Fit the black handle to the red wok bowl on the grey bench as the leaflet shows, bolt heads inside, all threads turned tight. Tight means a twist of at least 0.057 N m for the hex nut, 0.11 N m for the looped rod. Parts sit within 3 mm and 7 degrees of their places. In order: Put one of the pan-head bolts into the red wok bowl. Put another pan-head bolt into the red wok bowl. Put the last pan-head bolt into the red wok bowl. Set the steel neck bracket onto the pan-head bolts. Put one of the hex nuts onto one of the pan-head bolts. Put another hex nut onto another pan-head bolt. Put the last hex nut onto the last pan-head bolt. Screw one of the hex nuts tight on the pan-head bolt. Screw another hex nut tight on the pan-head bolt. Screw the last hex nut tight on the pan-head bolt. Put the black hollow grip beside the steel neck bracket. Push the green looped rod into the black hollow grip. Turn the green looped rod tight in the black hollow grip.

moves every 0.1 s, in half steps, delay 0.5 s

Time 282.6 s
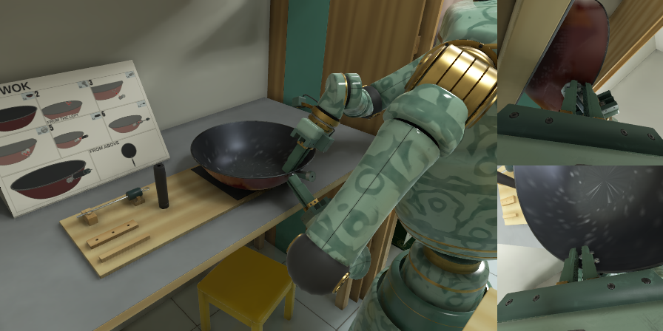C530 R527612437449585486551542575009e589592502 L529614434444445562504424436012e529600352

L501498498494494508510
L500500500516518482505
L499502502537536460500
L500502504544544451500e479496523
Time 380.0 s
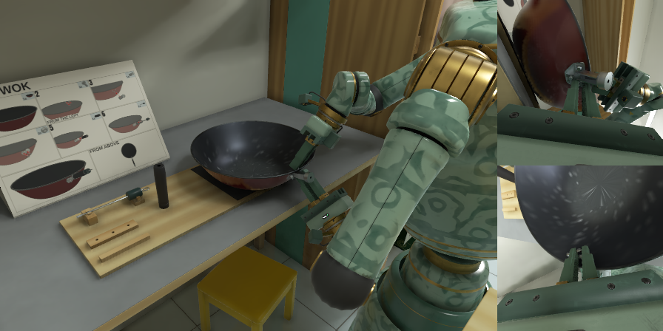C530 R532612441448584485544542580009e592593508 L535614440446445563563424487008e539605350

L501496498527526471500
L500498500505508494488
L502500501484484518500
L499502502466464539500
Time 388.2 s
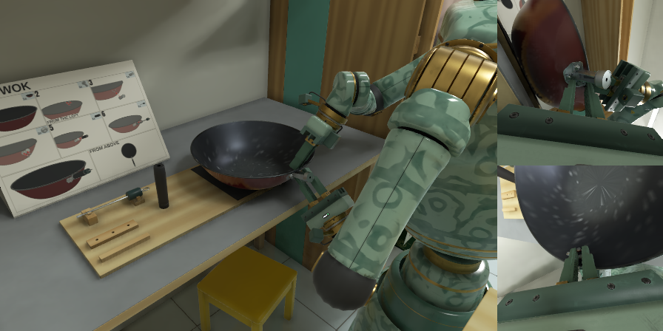C530 R532612441447584485544542580008e592593508 L535614440446445563559422482014e539605350

L500502500466464539500
L500502500459458548500
L499502502460460547500
L500502500475474530500
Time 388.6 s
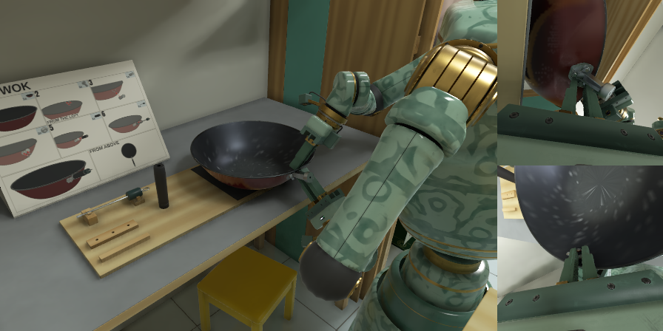C530 R532612441448584485544542580008e592593508 L535613440446445564524418449012e534604352

L500500500494494508510
L503498499515516481505e485496508
L501498498533534459500
L500496500542544450500
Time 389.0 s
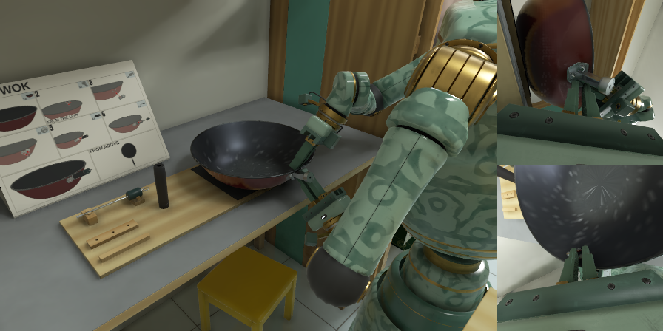C530 R532612441448584485544542580008e592593508 L535614440446445563552419474007e538605350

L501496498540542453500
L502498496527526471500
L501498498506506492488
L500500500484482518500
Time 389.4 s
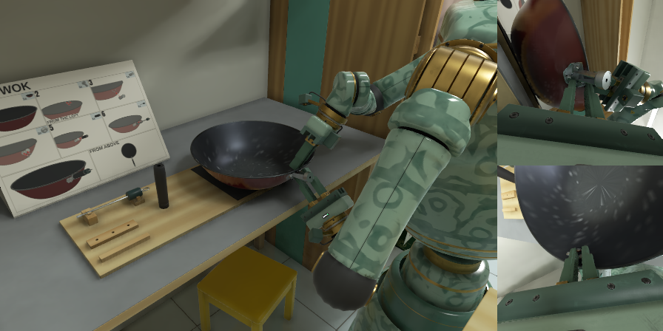C530 R532612441447584485544542580008e592593508 L535614440446445563559422482012e538605350

L499500502467464541500
L499502502458458550500
L499502502460460547500e516504490
L499500502475474530500
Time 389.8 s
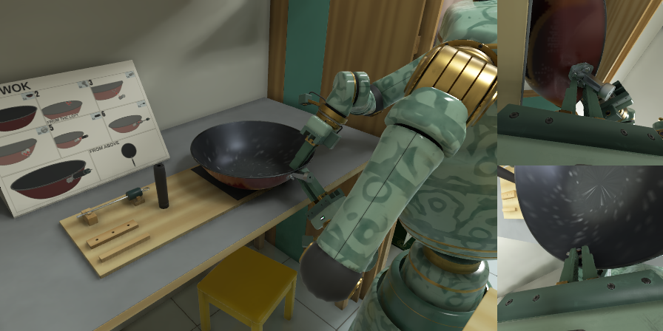C530 R532612441447584485544542580008e592593508 L535614440446445563524418449012e535604352

L500500500495492506510
L502498501516516479504
L501498498533536459500
L501496498541544452500
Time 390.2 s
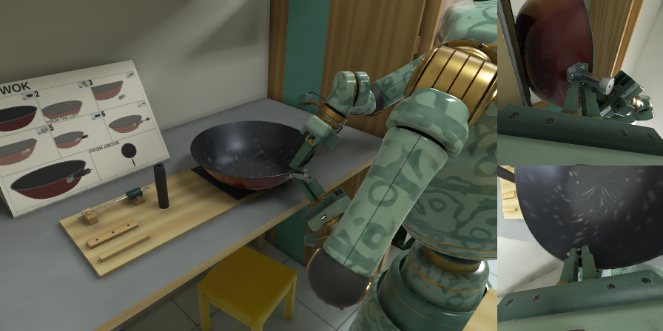C530 R531612441447584485544542580008e592593508 L535614440446444563552419474008e538605350

L501496498540542453500
L501498498525526470500
L500498500506506492488
L500500500484482518500e503502499
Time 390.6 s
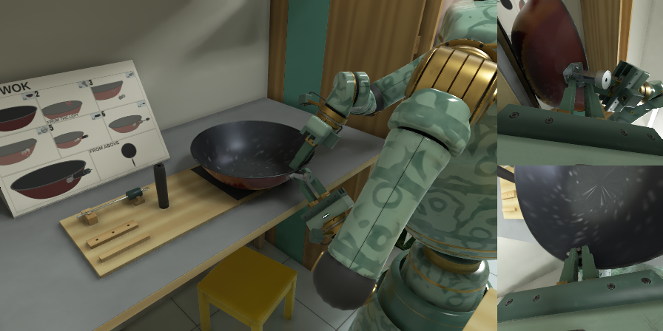C530 R532612441447584485544542580008e592593508 L535614440446445563559422482012e539605350

L499502502468466540500
L499502502458458550500
L499502502459458548500
L500500500475474530500
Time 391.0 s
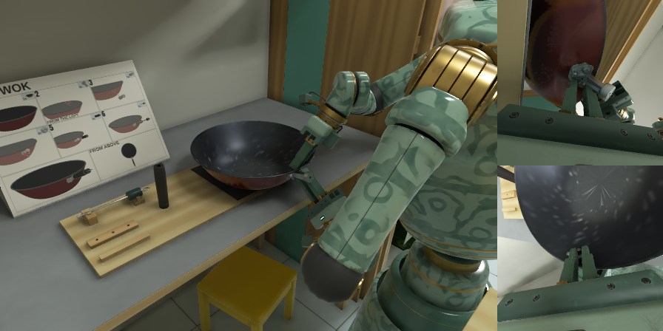C530 R532612441448584485544542580008e592593508 L535613440446445563525418449012e535604352

L502500501495494506510
L502498501516518479505
L503496499533536459500
L501496498541542452500
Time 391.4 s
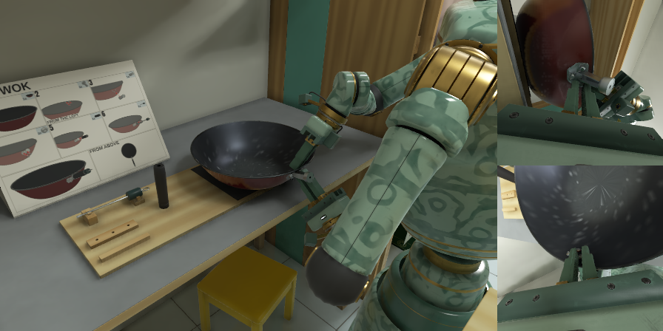C530 R532612441448584485544542580008e592593508 L535614440446444563547418468007e537605350

L501496498540540453500e476492516
L501496498527526471500
L500498500505506494488
L500500500484484518500
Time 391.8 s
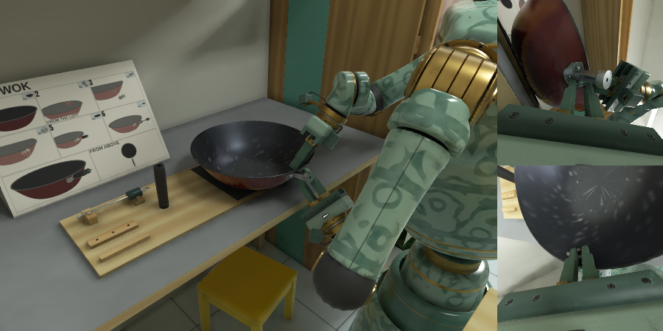C530 R532612441447584485544542580008e592593508 L535614440446445563559421482012e539605350

L499502502466466539500
L499502502458456550500
L499502502459458548500
L500502500475474530500
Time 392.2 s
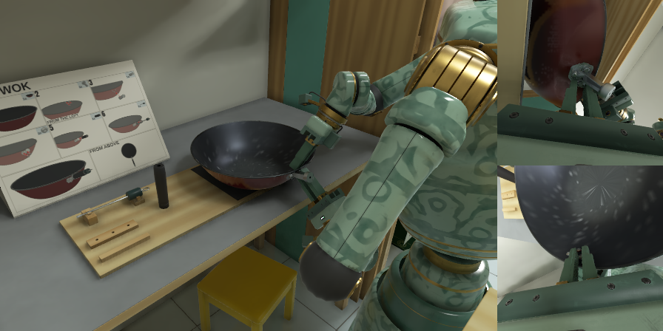C530 R532612441448584485544542580008e592593508 L535613440446445563524418449012e534604352

L500500500491490509510
L500500500497498501504
hold
hold
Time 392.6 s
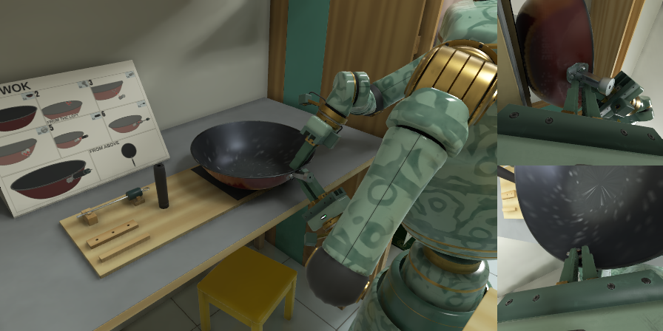C530 R532612441448584485544542580008e592593508 L535614440446445563552419473008e537605350

hold
hold
L503498499518520478500
L503498499536538458500e476492515
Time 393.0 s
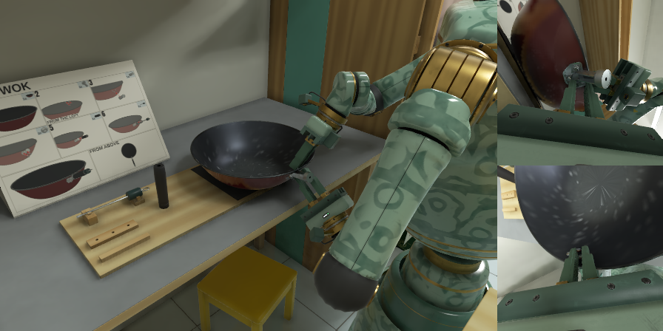C530 R532612441447584485544542580008e592593508 L535614440446445563565425490012e540605349

L503496499542544450500
L503496499540542453500
L501496498527526471500
L500498500506506492488
L502500501484482518500
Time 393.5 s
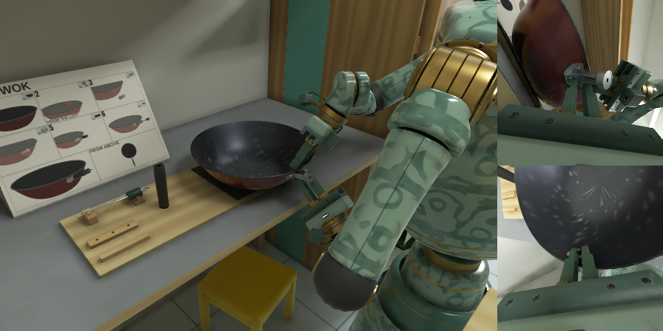C530 R532612441447584485544542580008e592593508 L535614440446445564560422483012e539605349

L501502503465464540500
L499502502458458550500e517508489
L499502502461460548500
L499502502475474530500
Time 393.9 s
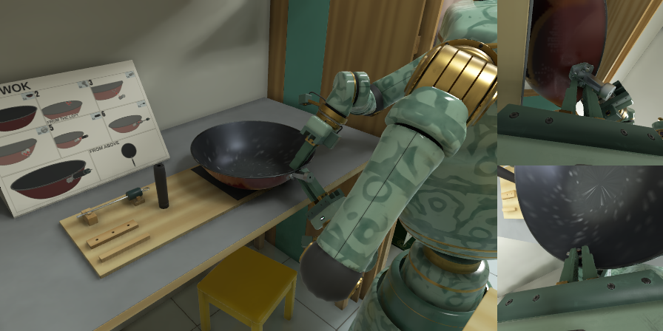C530 R532612441448584485544542580008e592593508 L535614440446445564524418449012e534604352

L502500501492494507510
L503498499516518479505
L503496499533536459500
L500496500541544452500
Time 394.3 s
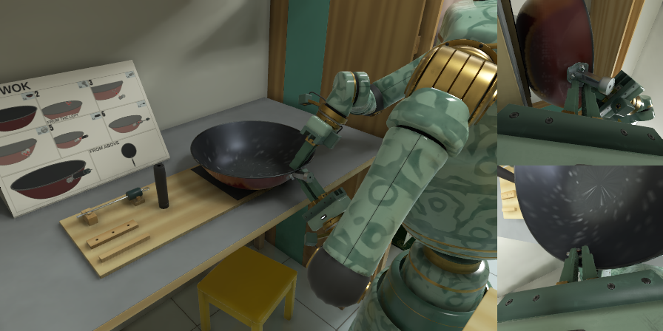C530 R532612441448584485544542580008e592593508 L535614440446445564547418468007e537605350

L501496498540542453500e476490516
L501498498525526470500
L500498500506506492488
L500500500484482518500
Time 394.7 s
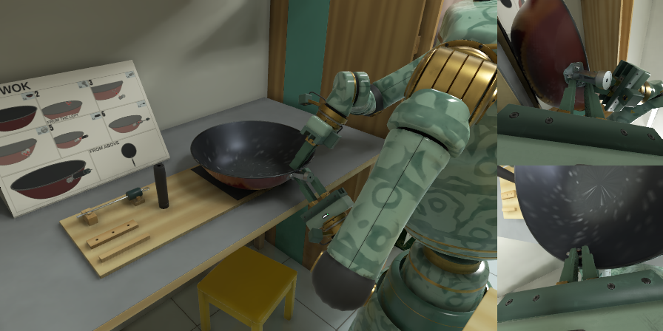C530 R532612441447584485544542580008e592593508 L535614440446445564559422482012e538605350

L500502500465464540500
L499502502458456550500
L499502502461458548500
L500502500475474530500
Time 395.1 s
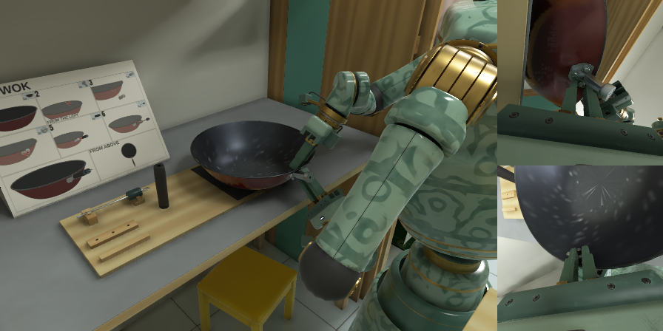C530 R532612441448584485544542580008e592593508 L535613440447445564524418449012e534603352

L502500501492494507510
L503498499515518481504e485496508
L501500498533536459500
L498498499542544450500
